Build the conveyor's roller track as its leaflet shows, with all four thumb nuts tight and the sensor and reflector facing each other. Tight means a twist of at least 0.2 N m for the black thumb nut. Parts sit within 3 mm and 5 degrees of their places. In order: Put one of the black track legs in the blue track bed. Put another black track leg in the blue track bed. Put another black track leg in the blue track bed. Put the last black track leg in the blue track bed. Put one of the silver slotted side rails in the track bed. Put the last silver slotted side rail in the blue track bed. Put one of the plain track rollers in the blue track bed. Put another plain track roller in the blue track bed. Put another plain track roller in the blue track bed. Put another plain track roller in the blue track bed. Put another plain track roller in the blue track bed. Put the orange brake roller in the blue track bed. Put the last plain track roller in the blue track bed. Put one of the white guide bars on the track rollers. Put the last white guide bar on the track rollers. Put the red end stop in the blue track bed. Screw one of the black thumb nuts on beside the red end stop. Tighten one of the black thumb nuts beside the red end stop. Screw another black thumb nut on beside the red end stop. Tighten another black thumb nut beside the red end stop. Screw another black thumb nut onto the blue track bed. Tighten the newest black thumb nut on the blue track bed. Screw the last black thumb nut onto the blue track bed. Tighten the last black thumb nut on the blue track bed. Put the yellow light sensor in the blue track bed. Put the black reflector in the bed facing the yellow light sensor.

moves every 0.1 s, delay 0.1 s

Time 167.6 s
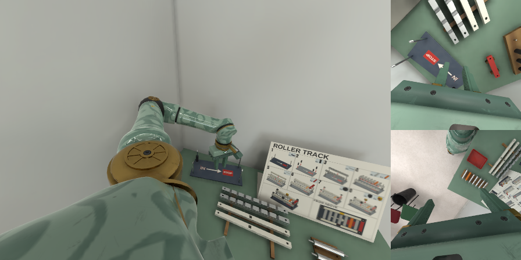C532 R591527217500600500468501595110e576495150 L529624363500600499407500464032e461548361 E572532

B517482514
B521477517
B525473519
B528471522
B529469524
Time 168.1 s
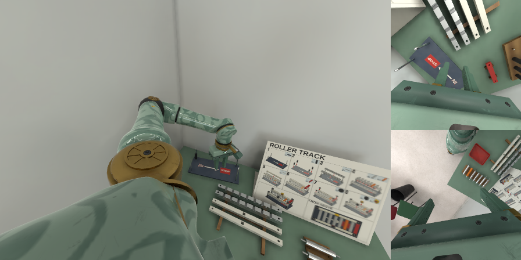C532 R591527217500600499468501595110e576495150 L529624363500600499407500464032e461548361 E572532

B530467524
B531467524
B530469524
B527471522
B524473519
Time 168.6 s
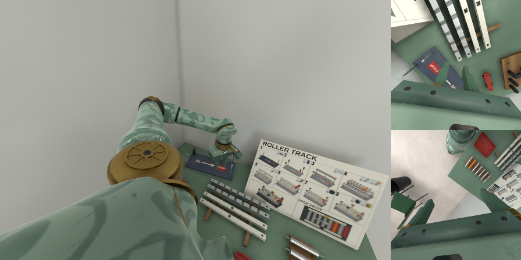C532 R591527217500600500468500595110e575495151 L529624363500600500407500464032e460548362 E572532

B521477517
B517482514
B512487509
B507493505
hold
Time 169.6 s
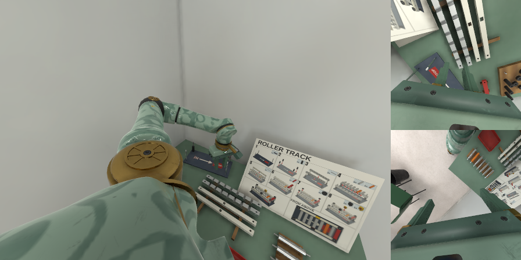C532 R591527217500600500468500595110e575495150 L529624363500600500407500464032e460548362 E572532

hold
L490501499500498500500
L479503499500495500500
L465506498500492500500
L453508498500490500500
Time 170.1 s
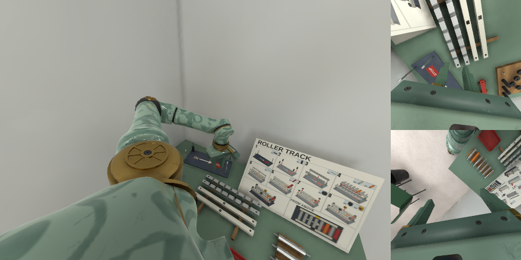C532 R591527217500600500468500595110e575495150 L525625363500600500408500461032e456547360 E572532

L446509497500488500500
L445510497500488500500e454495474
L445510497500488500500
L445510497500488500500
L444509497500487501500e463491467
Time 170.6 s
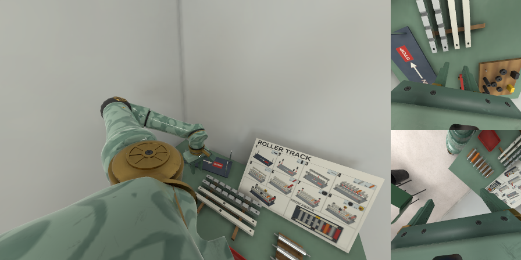C532 R591527217500600500468500595110e575495150 L498630361501600500418500442032e434544348 E572532

L445509497500487501500e466494465
L445509497500488500500e470494464
L445510497500488500500e474495464
L447511497500488500500
L452513497500489500500e488489478
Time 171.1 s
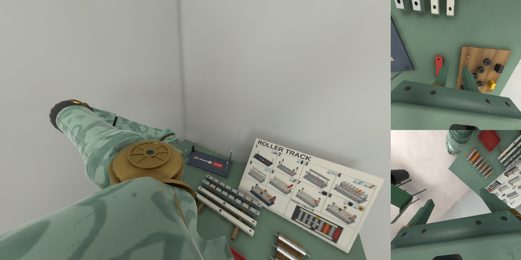C532 R591527217500600500468500595110e575495150 L468635359500600500434500425032e416540329 E572532

L469516499500493501500e499489497
L487518500e506496510
L498513500e506500510
L500504500500500500500
hold
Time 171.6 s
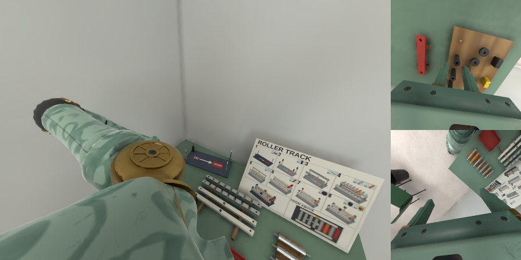C532 R591527217500600500468500595110e575495150 L454643358500600500443500418032e415537326 E572532

hold
L501507498
L503515497
L503518498
L501516499
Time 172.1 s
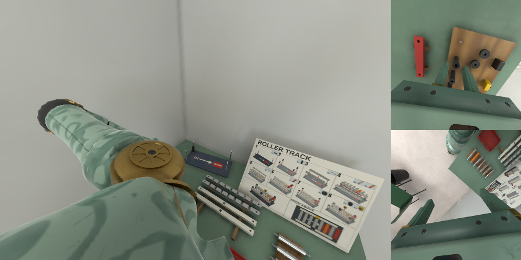C532 R591527217500600500468500595110e575495150 L455646358500600500443500418032e416539328 E572532

L499509499
L500503500
L500500500
hold
L499499500500500500468
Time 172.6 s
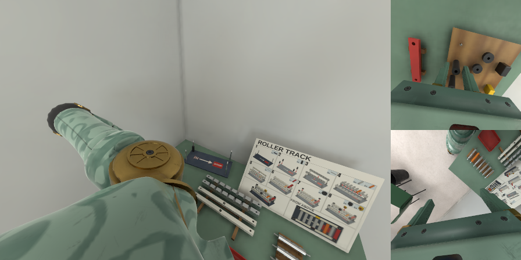C532 R591527217500600500468500595110e575495150 L455651357500600500443500418032e417542330 E572532

hold
L500500500
hold
hold
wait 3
L500490499e496494494
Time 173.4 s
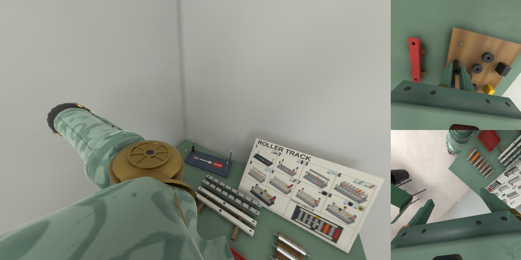C532 R591527217500600500468500595110e575495150 L455651358500600500443500418017e417542330 E572532

L501479501e496489492
L507470512e500485498
L514467525e506486507
L521472537e513493517
L525478544e519500525
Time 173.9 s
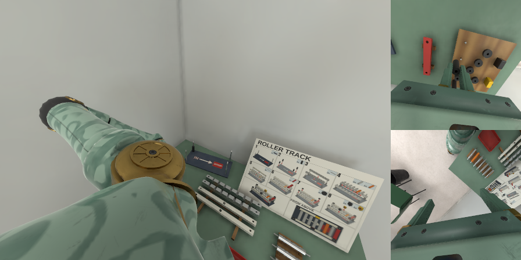C532 R591527217500600500468500595110e575495151 L458640363500600500443500418017e417537329 E572532

L527481547e522504528
L527482548e524505528
L527482547e526505527
L527481547e527508526
L527481547
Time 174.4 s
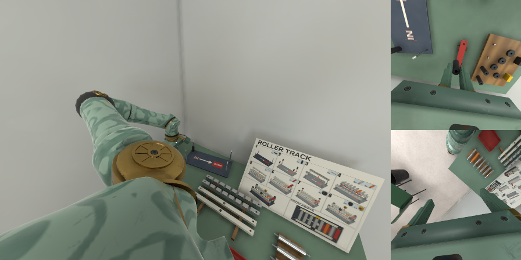C532 R591527217500600500468500595110e575495150 L471629388500600499442500418017e428538343 E572532

L526484545
L520494536
L514503525
L506507513501500500500
L501506504
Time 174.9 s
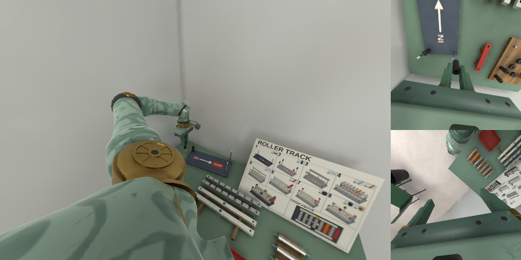C532 R591527217500600500468500595110e575495150 L483624408500600499442499418017e444542355 E572532

L499503500
hold
hold
L500505499
L499510498
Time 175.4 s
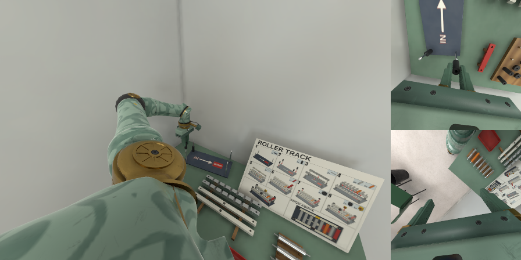C532 R591527217500600500468500595110e575495150 L484626410500600500442500418017e445543356 E572532

L499512499
L500512500
L500515500
L500520499
L500526499
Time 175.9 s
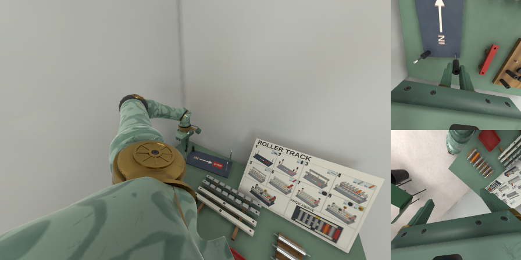C532 R591527217500600500468500595110e575495150 L484632409500600500443500418017e448544357 E572532

L500531500
L500533499
L500531499
L500523499
L500515499
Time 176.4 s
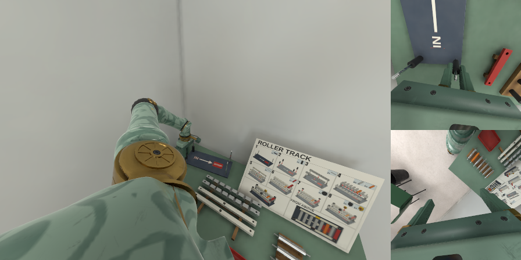C532 R591527217500600500468500595110e575495150 L484648409500600500443500418017e456549360 E572532

L500507499
hold
hold
hold
L495500503
L490500507
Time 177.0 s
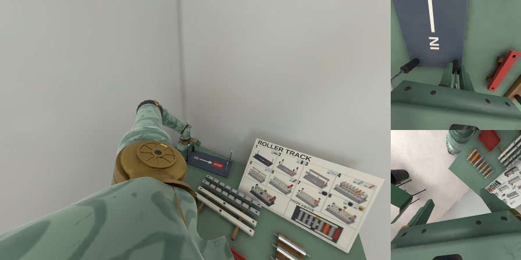C532 R591527217500600500468500595110e575495150 L483652409500600500442500418017e459550361 E572532

L486500510500500501500
L483500512
L486501509
L491500506
L492500504
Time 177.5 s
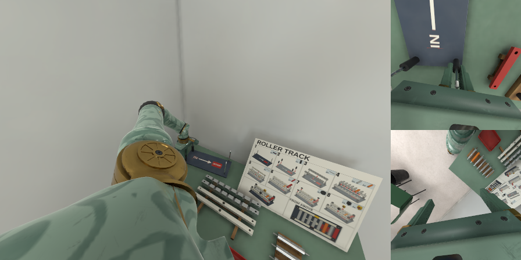C532 R591527217500600500468500595110e575495151 L481652412502600499442500418016e459551362 E572532

hold
hold
L487500506
L482500508
L478501510
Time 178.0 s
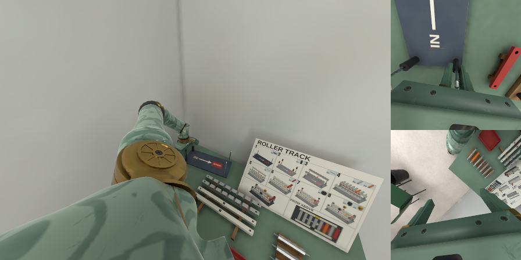C532 R591527217500600500468500595110e575495151 L481652412502600499442500418016e459551362 E572532

L477501510
L481501508
L488500504
hold
hold
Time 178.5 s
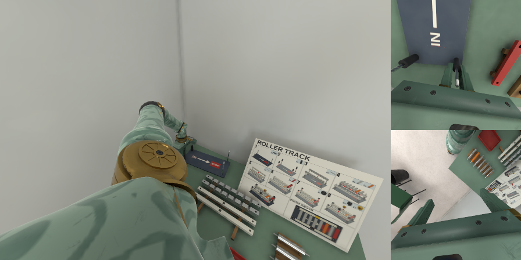C532 R591527217500600500468500595110e575495150 L478652414502600499442500418016e460551362 E572532

hold
L494500502
L498500501
L499500501
hold
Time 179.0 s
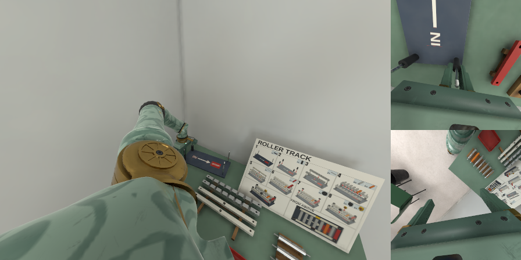C532 R591527217500600500468500595110e575495150 L479652413501600500443500418016e460551361 E572532

hold
L498500500500500501516
hold
hold
hold
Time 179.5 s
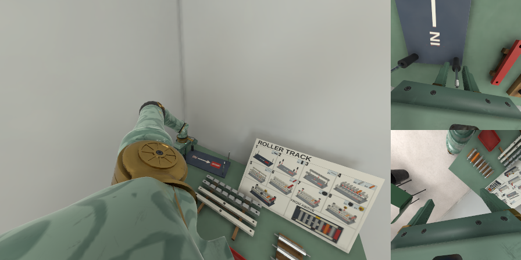C532 R591527217500600500468501595110e575495150 L479652413500600499443499418032e461551361 E572532

L500500500
hold
hold
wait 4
L499500499
hold
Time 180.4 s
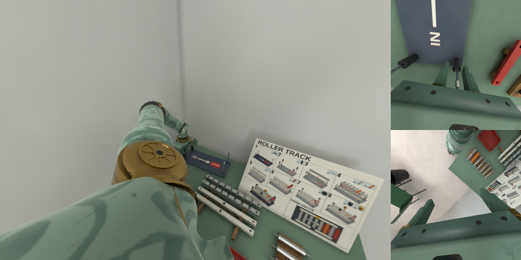C532 R591527217500600500468500595110e575495150 L479653413500600500443499418032e461551361 E572532

hold
hold
L500489500
L500477500
L499461500e474487491
L498452498e467487487
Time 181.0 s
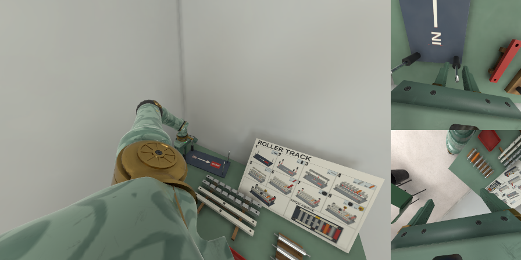C532 R591527217500600500468501595110e575495150 L479648413500600500442499418032e457549360 E572532

L489458486
L479473472500500500500
L471490461
L467502455
L465508452e464488470
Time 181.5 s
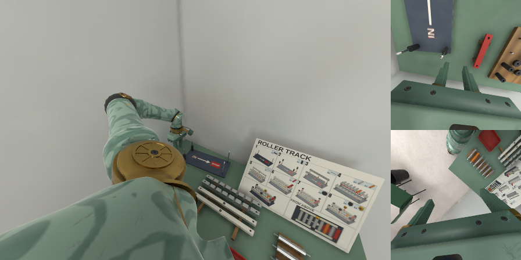C532 R591527217500600500468501595110e575495150 L471631403500600501442500418032e437541350 E572532

L465509452e466491468
L466508451
L465508451
L466509453e476491466
L469511457
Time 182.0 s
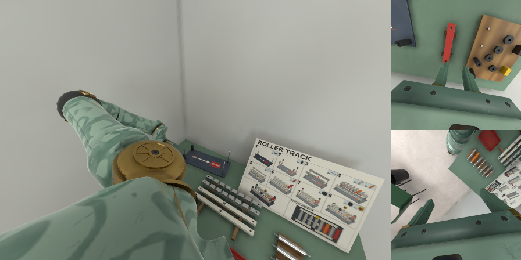C532 R591527217500600500468501595110e575495150 L453636377500600500442500418032e420534333 E572532

L480516472
L491519488
L498513498
L500504500500500500500
hold
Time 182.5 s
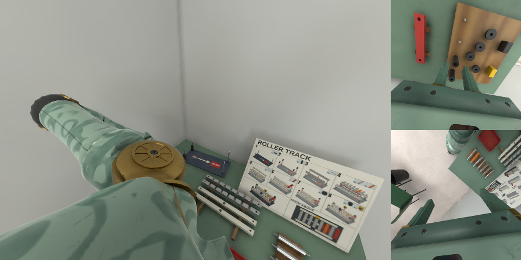C532 R591527217500600500468500595110e575495150 L444643365500600500443500418032e415535326 E572532

hold
L500507500
L501515500
L501518500e502515506
L500517499e501514504
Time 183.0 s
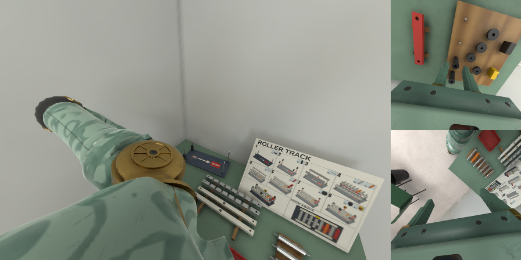C532 R591527217500600500468500595110e575495150 L445646365500600500443500418032e416537328 E572532

L500510499
hold
hold
L500499500500500500468
hold
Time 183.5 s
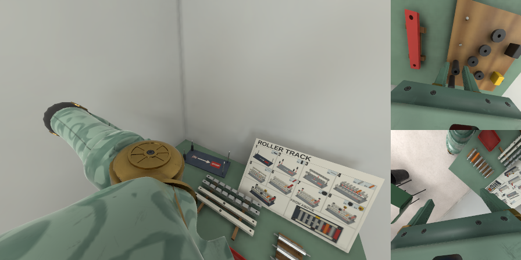C532 R591527217500600500468500595110e575495150 L445651364500600500443500418032e416541329 E572532

hold
hold
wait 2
L500490499
L502479500
L515472505
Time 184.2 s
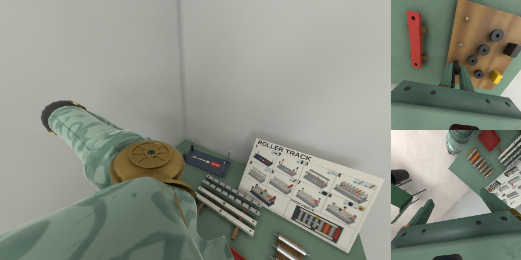C532 R591527217500600500468501595110e575495150 L445648364500600500443500418017e416540328 E572532

L531471511e507489508
L544477516e514497519
L552485519e519504527
L555488520e524508531
L555488520e526509530
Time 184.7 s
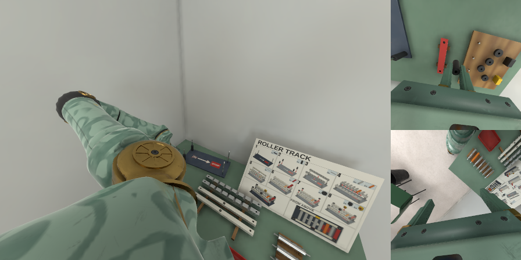C532 R591527217500600500468501595110e575495150 L465636372500600499443500418017e421536335 E572532

L555488520
L555489520
L554489520
L554488520
L554488520
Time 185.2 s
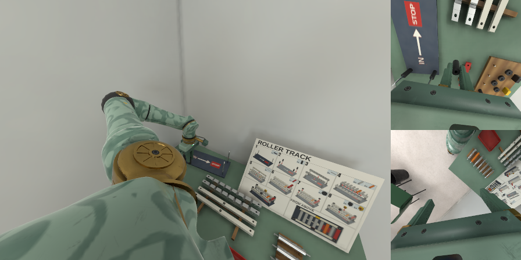C532 R591527217500600500468501595110e575495150 L494630383500600499442499418017e438540351 E572532

L554489519
L554488520
L554488520
L554488520
L554488520
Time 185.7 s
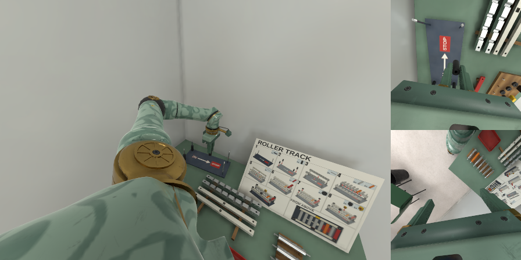C532 R591527217500600500468501595110e575495150 L523624395500600499442499418017e460547362 E572532

L554488520e556508506
L552490519
L542497516
L529506511
L514508506
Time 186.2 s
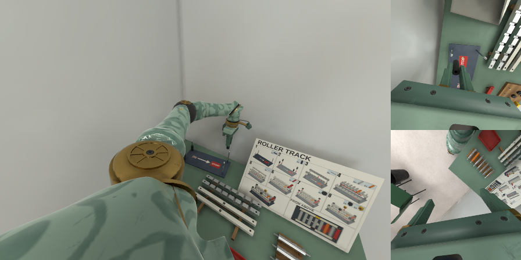C532 R591527217500600500468501595110e575495150 L549621404500600499442499418017e489552364 E572532

L503507503
hold
hold
L499500500
hold
hold
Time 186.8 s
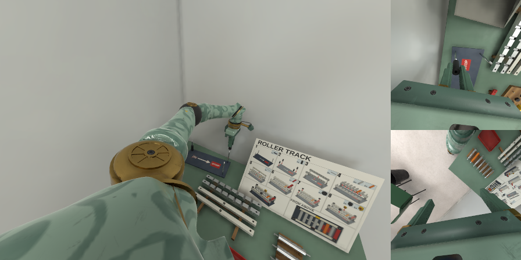C532 R591527217500600500468500595110e575495150 L551623405500600500442500418017e495554363 E572532

hold
hold
L499499500
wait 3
L500505500
L500511499
L500513499
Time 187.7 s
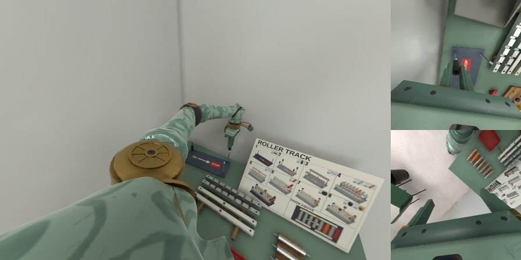C532 R591527217500600500468500595110e575495150 L551625406500600500442500418017e495554363 E572532

L500512500
L500518500
L500523499
L500532499
L499535500
